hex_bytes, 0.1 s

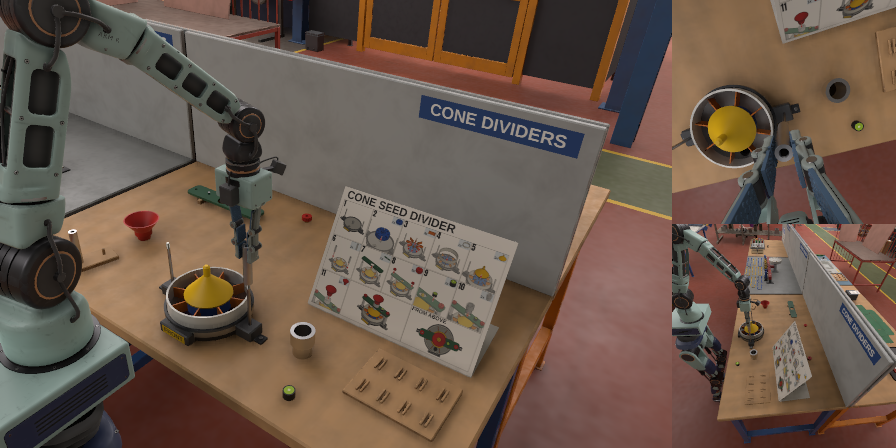R -152 633 933, 0 100 0, 83 0 -56, 19. Base. Camera 1714, 3 52 86, 100 -5 0

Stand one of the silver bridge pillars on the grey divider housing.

802800863800800800EE8800800800
